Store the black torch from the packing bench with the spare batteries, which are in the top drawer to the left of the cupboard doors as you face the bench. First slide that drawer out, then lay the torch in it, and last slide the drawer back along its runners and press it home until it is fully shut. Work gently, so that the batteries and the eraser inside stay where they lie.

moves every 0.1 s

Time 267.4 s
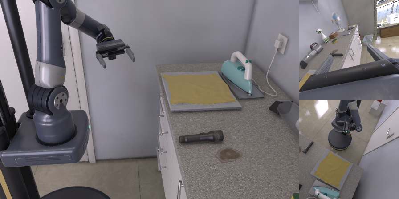C530 R471600494543523412410505457110e416534486

R500500499500500500460
R501502501500499499460
R503506505501497498460
R506514512502495495460
R510523519503492491460
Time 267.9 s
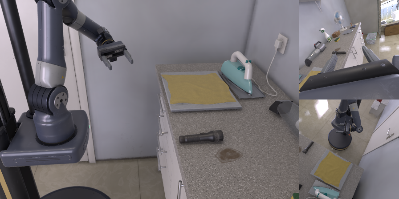C530 R473603497547522415412509454082e417535489

R513530526504489489460
R515534529507488489463
R515536531509488489500
R515536531511489490500
R515537532513490491500
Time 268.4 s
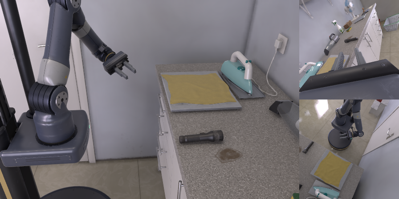C530 R480622514568520430428534440037e422543507

R514537531515491492500
R513536531516492493500
R513535531517492493500
R513535530517493494500
R513535529517494496500
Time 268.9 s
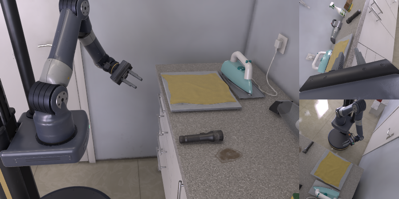C530 R489645534582529450445563446036e426553521

R512534529518495497500
R512533529519496497500
R511533528519497498500
R511533528519497498500
R511533528519497499500
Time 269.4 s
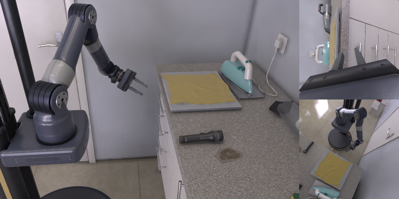C530 R495664550586539467451581469036e430564531

R510533528519498500500
R510530526518499500500
R509528524517499501500
R507522518513499501500
R504513511508500501500
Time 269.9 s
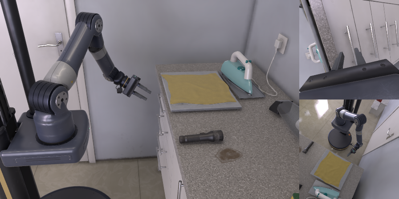C530 R500679563586547481451587493036e434575538

R502506506505500501500
hold
R500500500
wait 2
R502501499
R505503499
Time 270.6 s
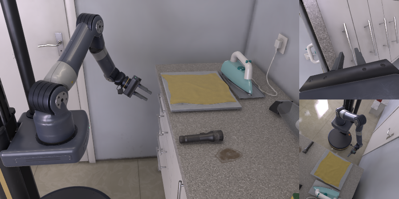C530 R501680564586548482450587495036e435576538

R512508499
R518512500
R521514499
R520513499
R518512499
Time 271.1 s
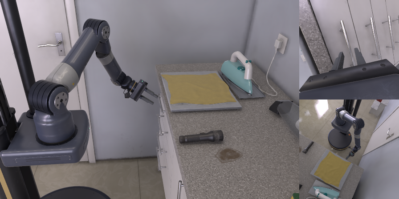C530 R509686564586548482450587495036e442583539

R516510498
R514508497
R513506497
R511506497
R508504498
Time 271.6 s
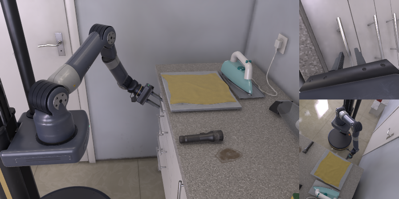C530 R518692563586548482450586495036e447588539

R504501498
hold
hold
R499499499500500500465
hold
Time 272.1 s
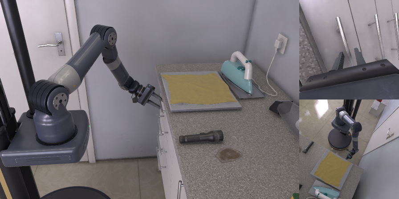C530 R519692563586548482450586495030e448588539

hold
hold
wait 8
R499498499
R498498499
R496498498
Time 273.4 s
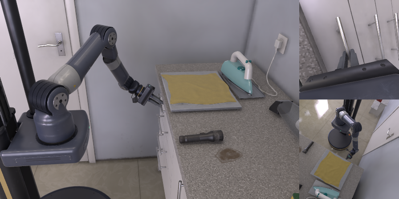C530 R519692563586548482450586495012e448588539

R494498498
R493498498
R491498498
R489498498
R489498497
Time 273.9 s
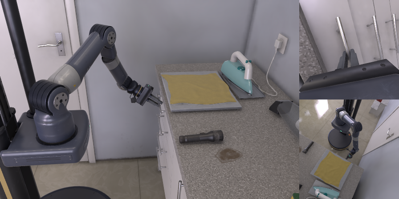C530 R517692562586548482450586495012e447588539

R488498497
R487498497
R485498497
R484498497
R482498497
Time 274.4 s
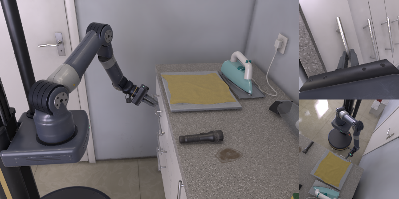C530 R510692562586549483450586495012e443586540

R481498496
R480498496
R478498496
R477498495
R475498495
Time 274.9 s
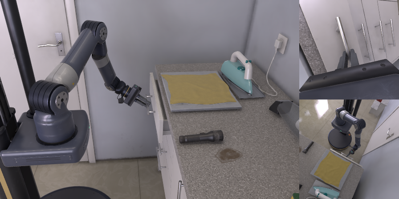C530 R499692561586549483450586495012e437584542

R473498495
R472498495
R470498494
R468498494
R467498494
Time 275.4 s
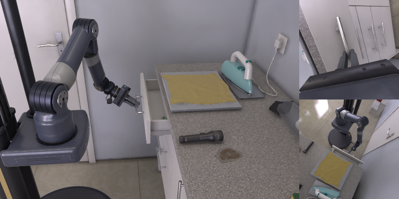C530 R484692560586549483450586495012e427582545

R467498494
R467498493
R467498493
R469498493
R471498493
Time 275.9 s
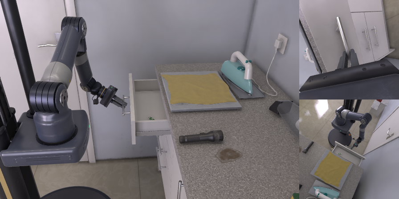C530 R468692558586549483450586495012e414581546

R473498493
R474498493
R476498494
R478498494
R480498494
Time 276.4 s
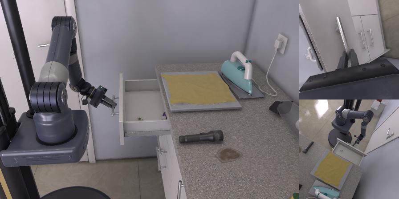C530 R453692557586549483450586495012e403581546

R481498494
R483498494
R485498494
R486498494
R487498494
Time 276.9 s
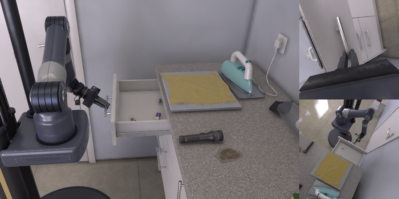C530 R444692556586549483450586495012e396581546

R489498494
R491498494
R493498495
R495498495
R496498495
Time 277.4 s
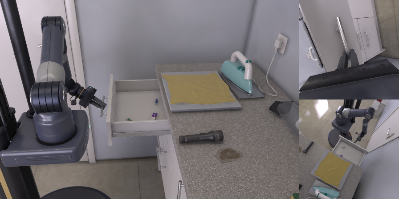C530 R440692556586549483450586495012e392581545

hold
hold
hold
R499498495500500499526
hold
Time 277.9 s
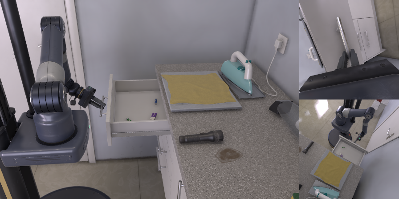C530 R439692555586548483450587495018e392581545

R500499499500500500500
hold
hold
hold
R500499499
R496497500
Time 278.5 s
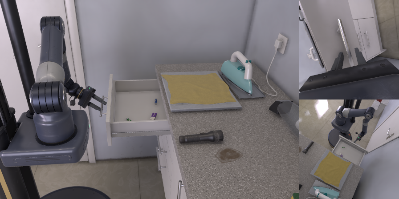C530 R439692555586548483450587495038e392581545

R490493501500500500527
R483484503500497501500
R479474504499494502500
R486468502497489504500
R498467498497485505500
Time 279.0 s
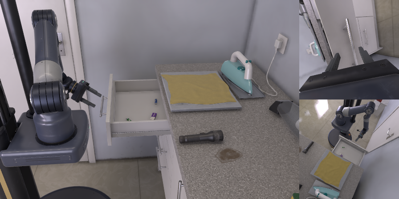C530 R431681556586551490448585488065e387570538

R506467495497483506500
R509468494496482506500
R512470491496483506500
R514471488496483506500
R519473482495483505500
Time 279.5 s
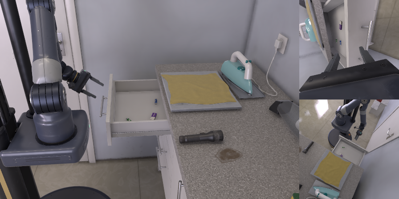C530 R436664553578561513447577464065e395548517

R524475476494483505500
R530480470494485505500
R535485465494489504500
R536489464494492503500
R537492462494494502500
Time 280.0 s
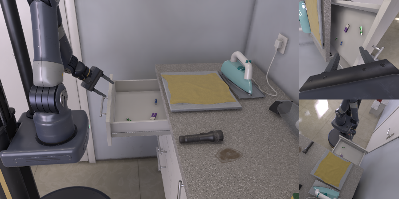C530 R451655538569569524452568444065e409535490

R537493461494497501500
R537493462495498501500
R538493461495499500500
R539493461495500500500
R539492462495500499500
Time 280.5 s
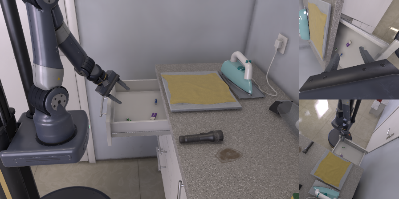C530 R474651515565573520454559434065e413532474

R540492462494499499500
R539492463493498499500
R539493463492497499500
R540493462491495499500
R541492462491494499500
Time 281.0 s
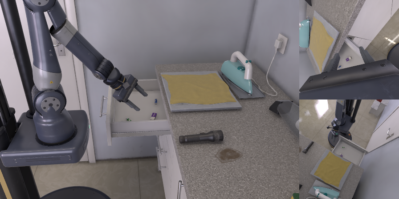C530 R496647494565575514460550423065e415532469

R541492462490492499500
R540493462489491499500
R540494462488489500500
R539493463488488501500
R537493464488487501500
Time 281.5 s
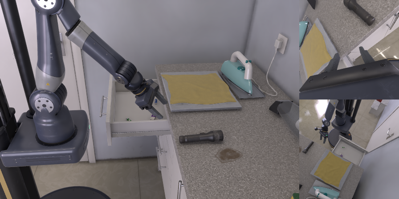C530 R517643473562578511477532408065e425533466

R535494465487486500500
R532494467487486501500
R531494469488487501500
R528495472489488501500
R525495475489488501500
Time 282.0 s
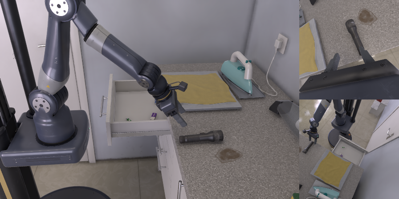C530 R535640455557581509502509400065e438537461

R518496481492491501500
R511497488495495501500
R505498494497498500500
hold
hold
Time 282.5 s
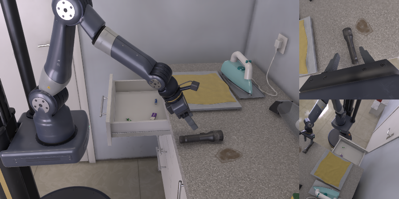C530 R541639449556583506511500401065e442539459

hold
hold
hold
R499500501
hold
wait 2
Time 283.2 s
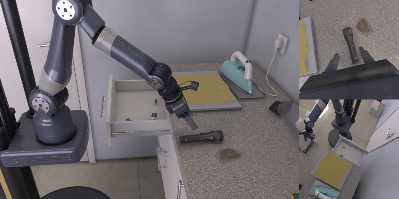C530 R541639450556583506511500401065e442539459

R501505499
R503511499
R505520499
R507527498
R507527498
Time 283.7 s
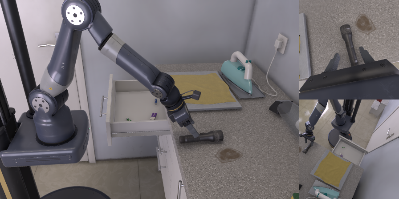C530 R544649449556583506511500401065e449542458

R506523499
R504519500
R503516500500501500500
R503512500
R502508500
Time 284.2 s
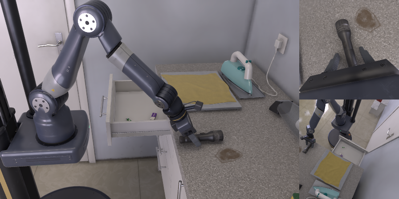C530 R546658449556583506510500401065e457547457

R500504500
hold
hold
R499499499500500500460
R499500499500500500460
R500500500500500500460
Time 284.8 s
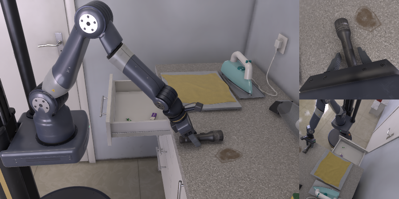C530 R546659449555583506510500401055e458548456

R500499500500500500460
R499499500500500500460
R499499500500500499467
hold
hold
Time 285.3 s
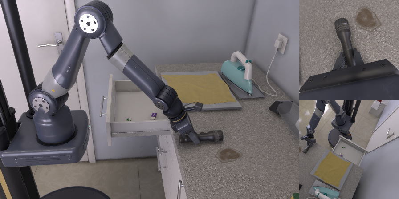C530 R547659449556583506510500401029e458548456

R500500500500500500500
hold
hold
R498493499500501498500
R496485500501502496500
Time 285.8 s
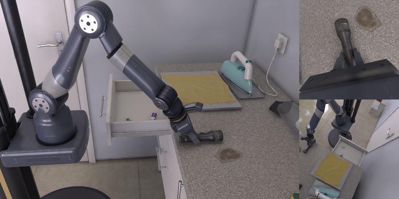C530 R546659449556583506510500400029e457547457

R491472503502504494500
R486464508502506492500
R478466521503505492500
R473476534504503494500
R472489541504500497500
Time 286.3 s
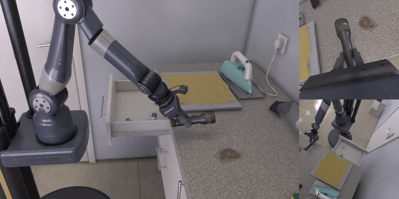C530 R537643458566575504502504400029e440538462

R472498545504498499500
R471501546504497500500
R471501546503496500500
R472502546503495500500
R472502546503495500500
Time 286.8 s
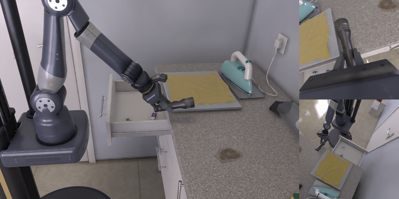C530 R523644481567574512506510401029e430534469

R471501546502494500500
R471501546502494500500
R472501546502493500500
R472501546502493500500
R472501546502493500500
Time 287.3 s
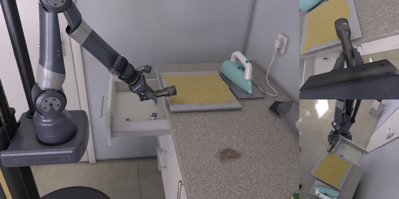C530 R507646507565573521517513402029e424533474

R472501546501492501500
R471501547501492501500
R471501547502492500500
R472501546502493500500
R473503546501494500500
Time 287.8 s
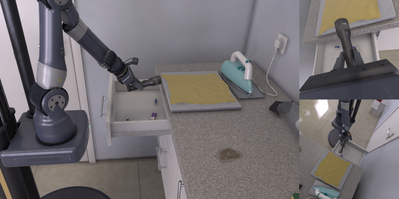C530 R490647535560573532531516406029e421534482

R474509546500496501500
R478516543499498502500
R486528535496502502500
R494539527494506503500
R503546517493508504500
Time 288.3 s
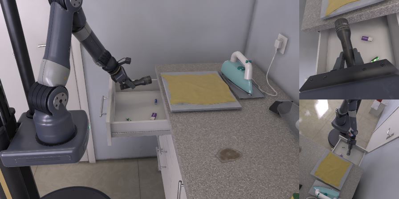C530 R480661557557578527529511405029e426542503

R509548507493510504500
R511545501494511503500
R511540498495510502500
R509529498496507501500
R505516498498504500500
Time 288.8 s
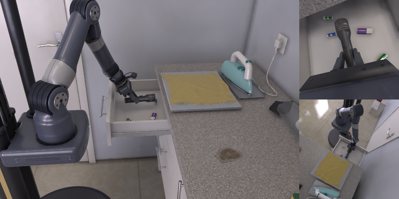C530 R485683559556583508512501401029e436558523

R501506498499502500500
R500501499
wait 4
R500498499
hold
hold
hold
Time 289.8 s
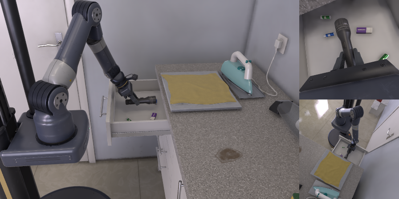C530 R486686559555583505510500400029e436560524

R501502499500500499500
R502505499
R503510499
R504513500
R504514499
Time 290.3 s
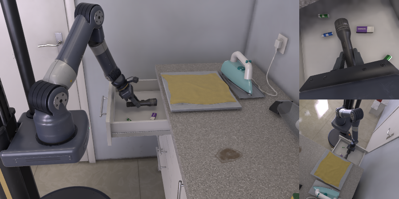C530 R487690559556583505510500400029e438564527

R504513499
R503510500
R502507500
R501505499
R501503499500500500526
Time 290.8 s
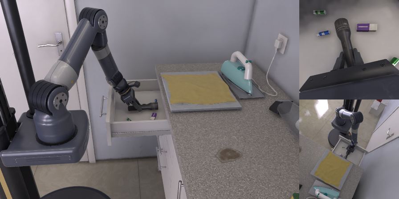C530 R489697559556583505510500400029e441568530

hold
hold
hold
hold
hold
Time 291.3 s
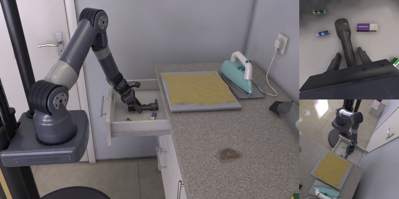C530 R489697559556583505510500400055e441569530

hold
hold
R498493499501500500500
R497485499502501499500
R494472499504503497500
R491461499506504496500
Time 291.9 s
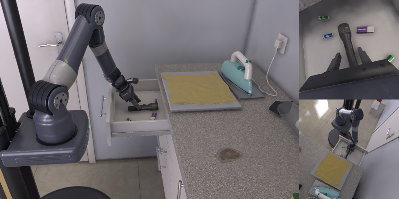C530 R487688559558581507507504400055e438564527

R488453499508504496500
R484452498508504496500
R475456497507503496500
R464464497506501497500
R455477497504498498500
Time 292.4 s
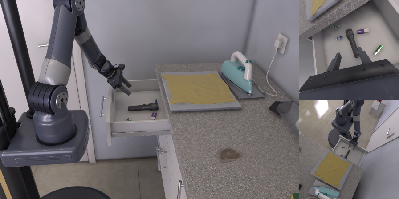C530 R473665558564575516504517402055e424547513

R450488497501496499500
R448495496500494500500
R448499496499492500500
R448504496498491499500
R449510496497492499500
